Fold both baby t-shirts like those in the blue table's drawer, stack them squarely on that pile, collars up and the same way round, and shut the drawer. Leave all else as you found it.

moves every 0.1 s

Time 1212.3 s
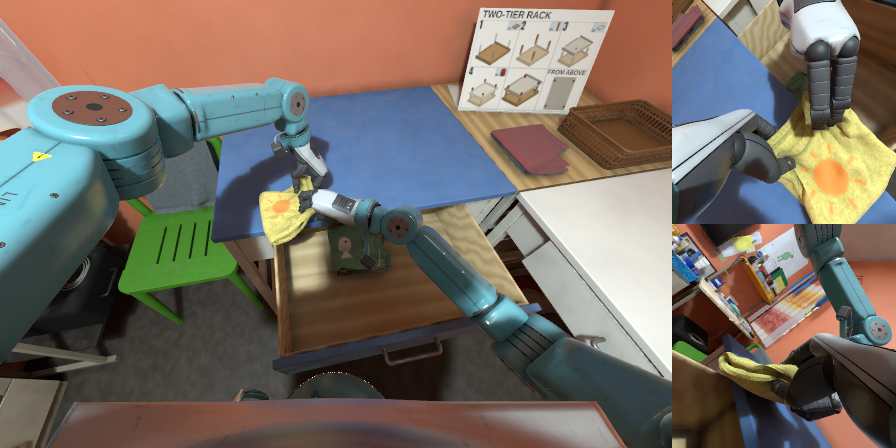C554 R484610338446574540428435524002t517542622i521558625m505558624e575601263 L476612357453588490414452483000t515458622i522443625m504444625e439540307 E500555

R491491490502497497500 L489481488508498497500
R492491490502497496500 L490481488508499496500i497523489m500511495
R492492490502497496500 L490481488508499496500
R492491489502497496500 L489480486508497497500
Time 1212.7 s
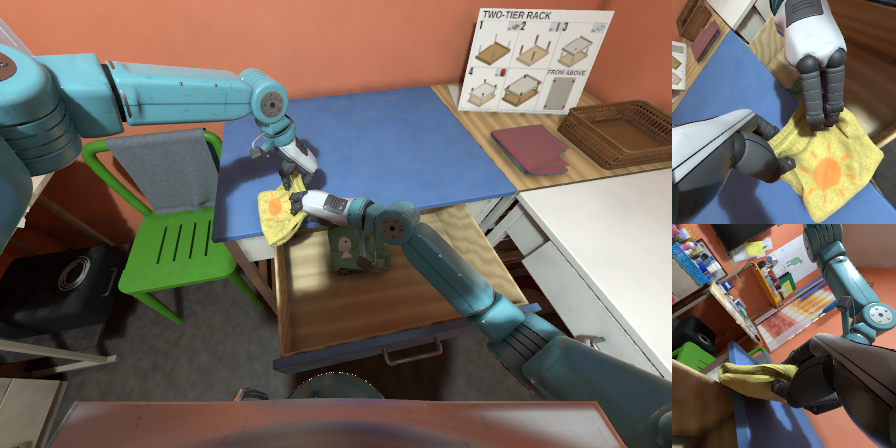C554 R481607334448576540424438519002t517541622i521558625m505558624e574601263 L472604353458591500412459476000t515458622i523443625m503444625e422529305 E500555

R492489487503495496500 L488479484508494498500
R493487486505494495500i498478490 L488479482508493499500e473472486
R493487487505494495500 L488479481508493499500
R493487487505495495500 L488479481508493499500
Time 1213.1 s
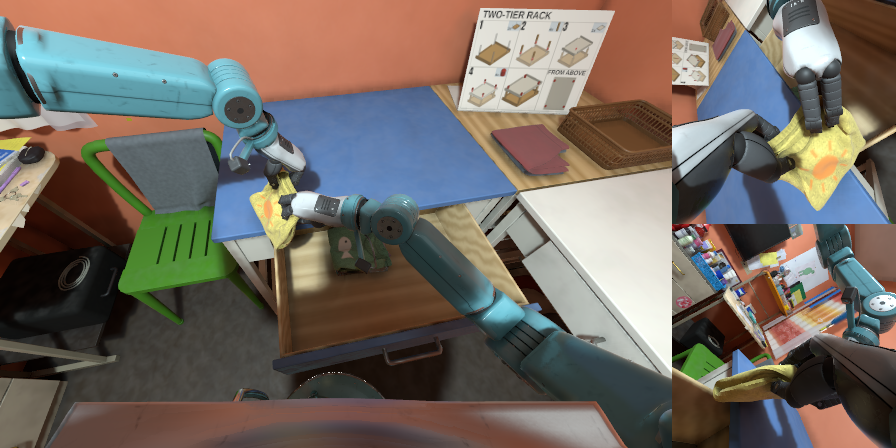C554 R477601329451577541419443509002t517541622i524557625m505558624e573601265 L467595345460591508414465463000t514458622i523443625m503444625e410518299 E500555

R493487486505495495500t502528486m500490496 L488479482508492499500
R495488486505494495500 L491480481508492499500
R497490488505493496500 L495481481508493500500
R499491488505493496500t502529485i496479490 L498481480507493501500
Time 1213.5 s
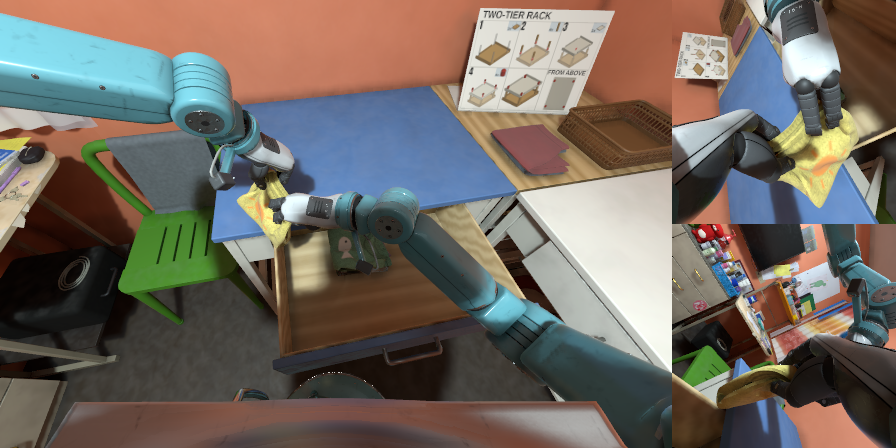C554 R476597323452576543415448497002t517541623i524557625m504559625e573599268 L464588338459590514418471450000t514458622i523443625m503444625e403511293 E500555

R500490488505494497500 L498481480507492502500
R500490488504494497500i497478490 L498481480507492502500e500482491
R499491488504494497500 L498482480507493502500
R499494491503495497500 L499487486505495501500
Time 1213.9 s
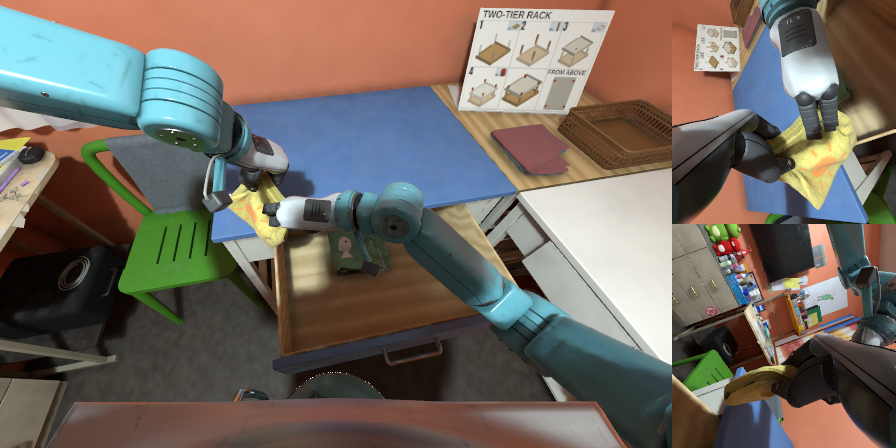C554 R475592318451575544413452487002t516541623i521557625m504558624e575597270 L463580330456588519424475439000t514458622i523443625m503444625e401504289 E500555

R500498496
hold
hold
L500499500
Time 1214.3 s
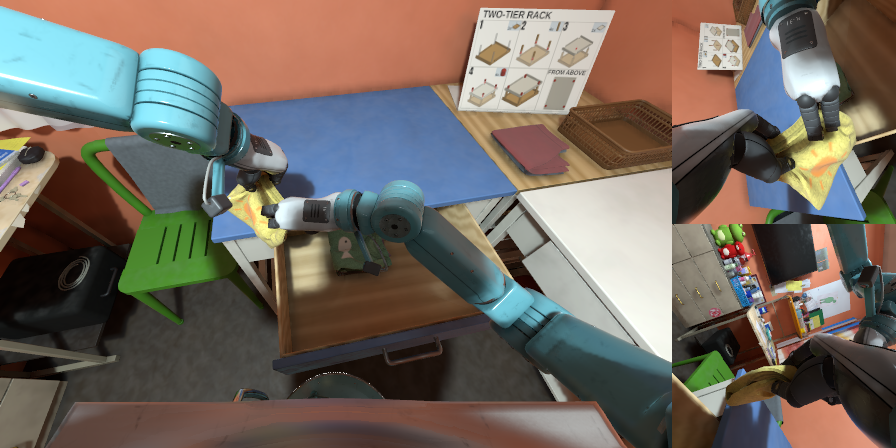C554 R475592318451576544413453485001t516541623i521557625m504558624e575597271 L463579329455587519425476438000t514457622i523443625m503444625e401503288 E500555

hold
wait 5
Re512489509
R500501500e522477520
Re526470525
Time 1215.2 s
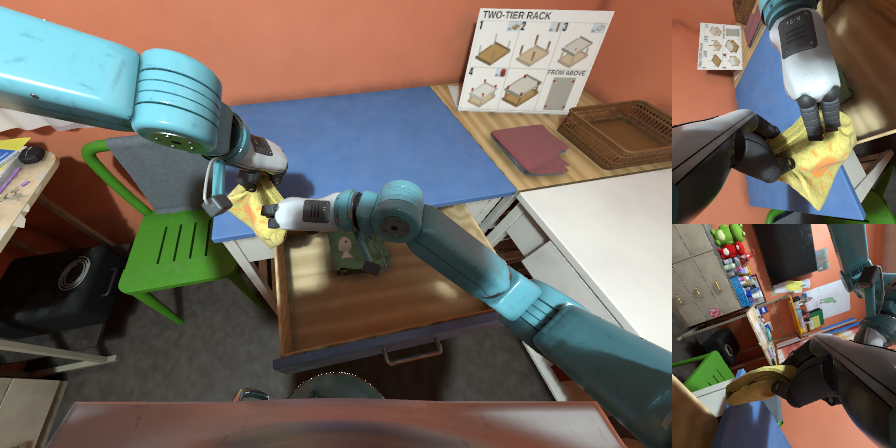C554 R475592318451576544413453485001t516541623i521557625m504558624e580593275 L463580329455587519425475438000t514457622i523443625m503444625e401503289 E500555

Re523469525
Re520468524
Re516467522
Re513467520
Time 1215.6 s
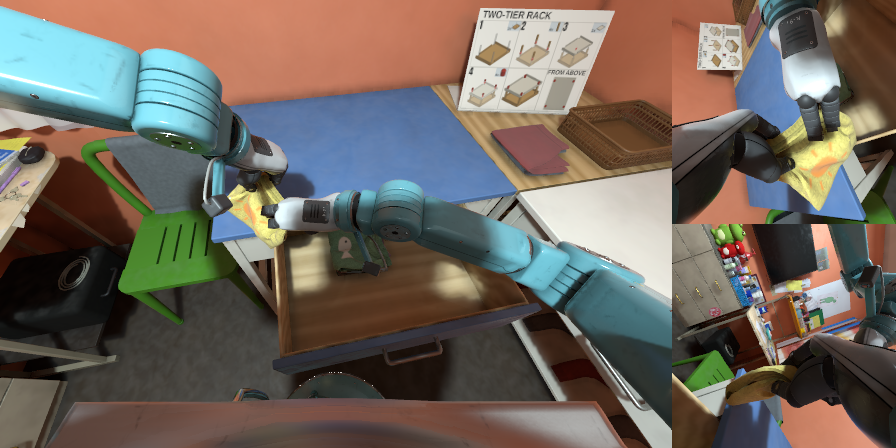C554 R475592318452576544413453485001t516541623i521557625m504558624e587580285 L463580329455587519425475438000t514457622i523443625m503444625e401503288 E500555

Re510469518
Re506479511
hold
hold
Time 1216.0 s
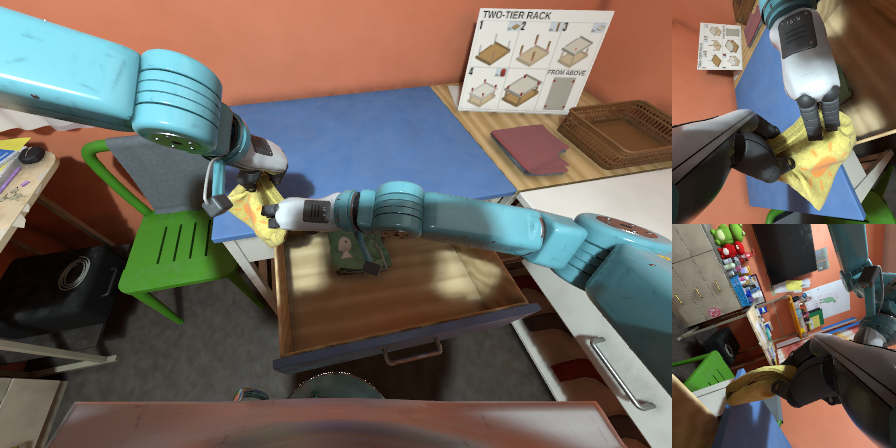C554 R475592318451576544413453485001t516541623i521557625m504558624e590571289 L463580329455587519425475438000t514457622i523443625m503444625e401503288 E500555

R500501500500500500500
hold
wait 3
B500498501
B500489506
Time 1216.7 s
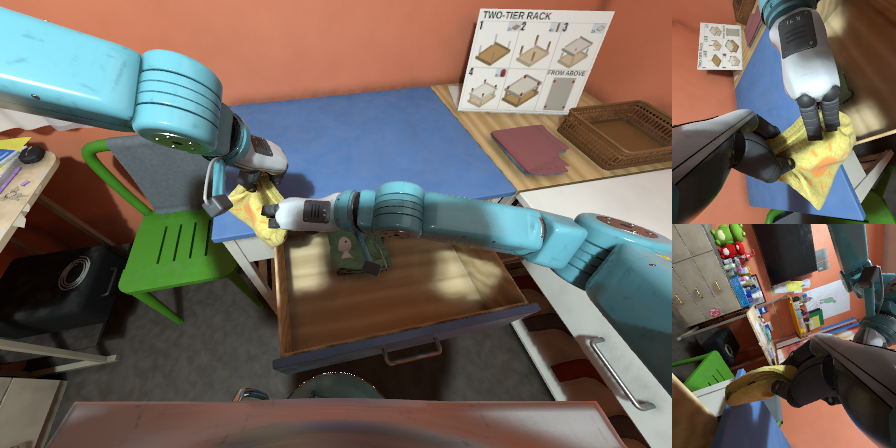C554 R475592318451575544413453485001t516541623i521557625m504558624e590571289 L463580329455587519425476438000t514457622i523443625m503444625e401503289 E500555

R501501500 B499474515
B498459524
B498449529
B498446531
